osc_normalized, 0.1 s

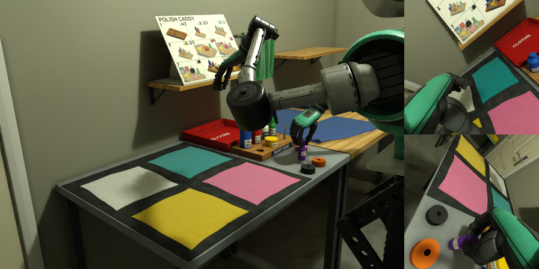R 415 -199 885, 16 -6 -98, 36 93 0, 15, tips 15 32 124, 22 61 125, 4 62 125, -13 56 122, -28 59 110. L 522 85 1136, 0 0 -100, -100 0 0, 96, tips 15 12 123, 21 -106 124, 4 -106 125, -13 -107 122, -28 -104 102. Base. Camera -217 1057 1365, 65 -70 -30, -74 -67 -3

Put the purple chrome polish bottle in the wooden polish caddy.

[0.005, 0.002, 0.056, 0.000, 0.000, 0.000, 0.99, 0.000, 0.000, 0.000, 0.000, 0.000, 0.000, 0.000, 0.000, 0.000, 0.000, 0.000, 0.000, 0.000, 0.000, 0.000, 0.000, 0.000, 0.000, 0.000, 0.000, 0.000, -1.00, 0.000, 0.000, 0.000, 0.000, 0.000, 0.000, 0.000, 0.000, 0.000, 0.000, 0.000, 0.000, 0.000, 0.000, 0.000, 0.000, 0.000, 0.000]
